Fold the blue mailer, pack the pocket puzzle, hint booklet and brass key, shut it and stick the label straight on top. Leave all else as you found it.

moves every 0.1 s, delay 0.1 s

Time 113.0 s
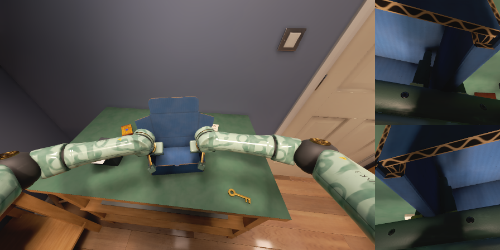C542 R512633341497590543400500492010e581571294 L455632337497591542400500492021e395570282

R499513501501500501510
hold
hold
hold
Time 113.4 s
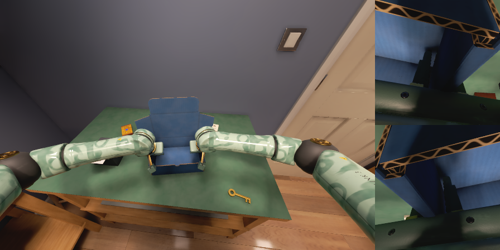C542 R512633341495591542400499492020e582571293 L455632337497591542400500492021e395570282

hold
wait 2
R501506502
R501498501
R501496502 L499508501
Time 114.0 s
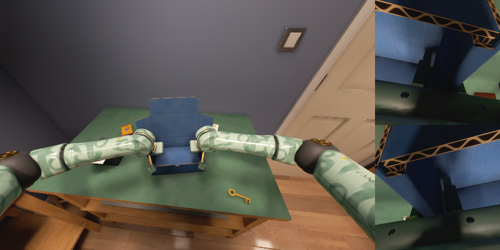C542 R512632340495591542400498492020e582571293 L456632337497591542400500492021e395570282

hold
R500500501
hold
R500500500500500499510 L499508501502500500510
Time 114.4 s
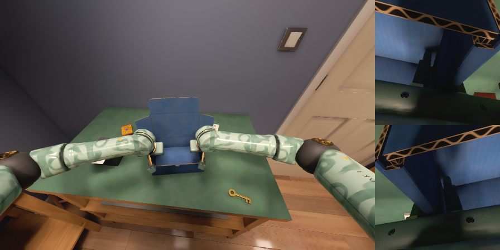C542 R513631340496590544400499492020e582571293 L456632337497591542400500492021e395570282

R500494500 L499502501
R500486501 L499494501
R500471501 L499476501
R500457499 L499458500
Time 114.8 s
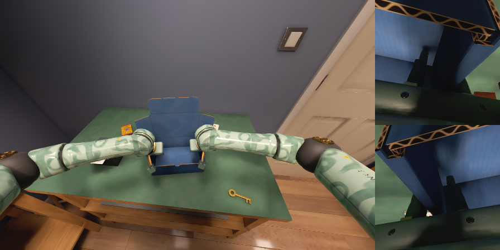C542 R513627340497590544400500492030e583567293 L456630336497590543400500492031e394568281

R508451496495500501500 L495449499500498500500
R518453493489500503500 L490451497498495500500e491469504
R533465489485499504500 L476463495497494500500
R546479485483499504510 L461477491497493500540
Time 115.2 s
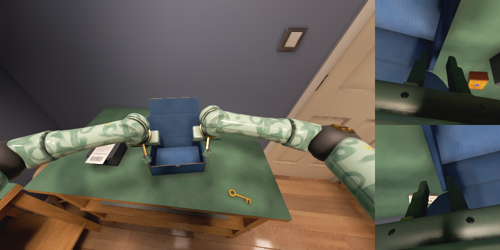C542 R517608339494593535400496492030e591556294 L453610336496591542401501488031e389557282

R553490482483499503500 L450489489497493499540
R555493481483499503500 L447495489497493499540
R556494481483499504500 L447499490496493499519
R555495482484499504500 L448500491496493500500
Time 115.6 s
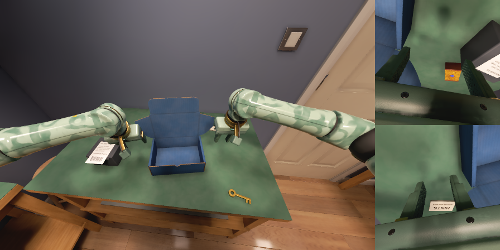C542 R539603331489599512401490492040e608552284 L432606332493592538402501478090e376553269

R538497487489499502500 L448501498497493500500
R516499494 L450503506497494499500
R503501499498500500500 L461505522497494499500
L478506538497493499500
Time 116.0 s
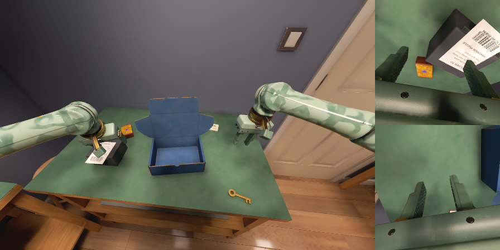C542 R552602327486599500401486492040e613550279 L411607332491594532405501469090e370551261

R501501500 L497506549497493500500
L508506552498493500500
L514506552498493500500
L516506550498494500500
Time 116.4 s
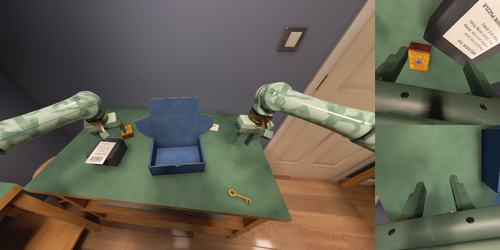C542 R552602327485599499401485493040e613550279 L409610352489596527409501459090e383554277

L513503534499496500500
L507500514
hold
hold
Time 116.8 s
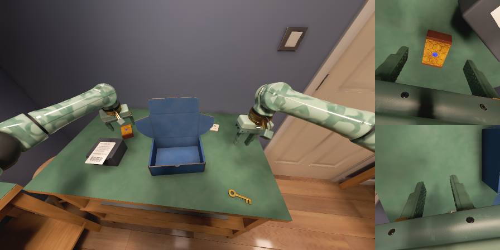C542 R552602327485599499401485493040e613550279 L412611363488596524411500455090e391555284

hold
L501500501
hold
R501499498
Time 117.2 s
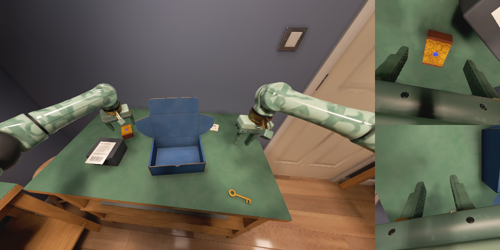C542 R552602327485599499401485493040e613550279 L413611364488596525411500455090e391555284

hold
hold
R500500500
hold
L497505504
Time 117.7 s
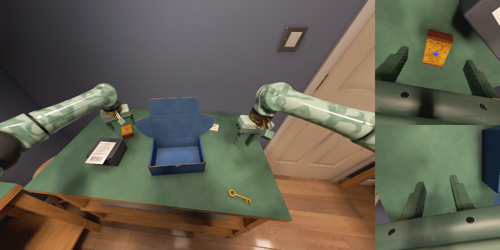C542 R552602327485599499401485493040e613550279 L413611364488596525411500455090e391555284

L491519516
L486533524
L487542523
L491541516501501500486
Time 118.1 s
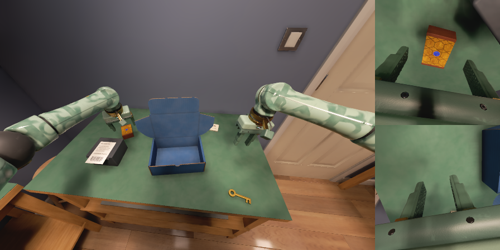C542 R552602327486599499401486493040e613550279 L409621370488596524411500455090e400560289

L495530509
L497517505
L499507502
L500502500
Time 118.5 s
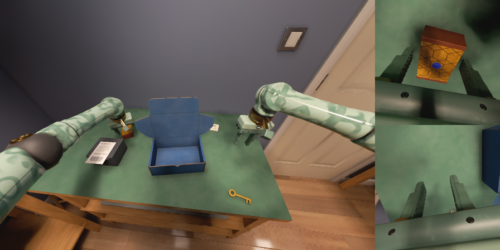C542 R552602327486599499401486493040e613550279 L407632374488596524410500456076e407564291

hold
hold
hold
L500499500500500500475
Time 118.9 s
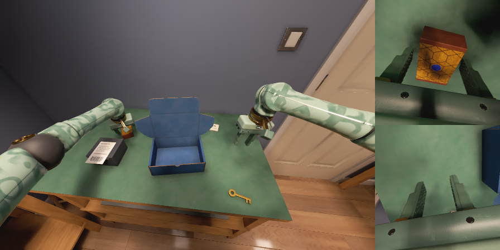C542 R552602327485599499401485493040e613550279 L407632374488596525410500456076e406564290

hold
hold
hold
L500495499
L500484499
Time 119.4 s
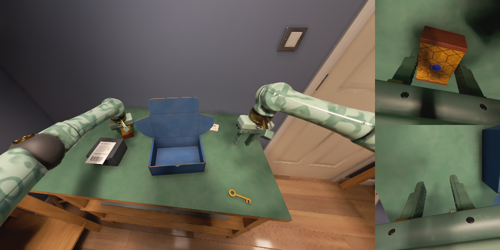C542 R552602327485599499401485493040e613550279 L407632374488596525410500456055e406563290

L500471500e489485500
L500461500e488480500
L500457499e489479500
L500455499
